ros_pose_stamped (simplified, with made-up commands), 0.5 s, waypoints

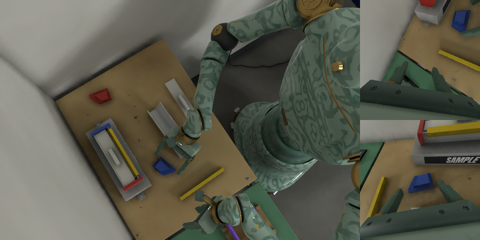R 556 56 889, 57 43 -70, 60 -80 0, 90. L 517 253 967, 57 0 -82, -69 -55 -48, 61. Base. Camera 543 221 2206, -4 -22 -97, -98 21 -1
right_pose: {position: {x: 0.5557, y: 0.0565, z: 0.8886}, orientation: {x: -0.873, y: -0.293, z: -0.370, w: 0.125}}
right_gripper: {position: 0.0900}
left_pose: {position: {x: 0.5166, y: 0.2535, z: 0.9673}, orientation: {x: -0.839, y: 0.454, z: -0.263, w: 0.142}}
left_gripper: {position: 0.0610}
base: {forward: 0.0000, left: 0.0000, turn_left: 0.000}

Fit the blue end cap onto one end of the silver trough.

right_pose: {position: {x: 0.5652, y: 0.0626, z: 0.8766}, orientation: {x: -0.874, y: -0.289, z: -0.371, w: 0.122}}
left_pose: {position: {x: 0.5169, y: 0.2530, z: 0.9668}, orientation: {x: -0.839, y: 0.454, z: -0.263, w: 0.142}}
base: {forward: 0.0003, left: 0.0001, turn_left: -0.001}
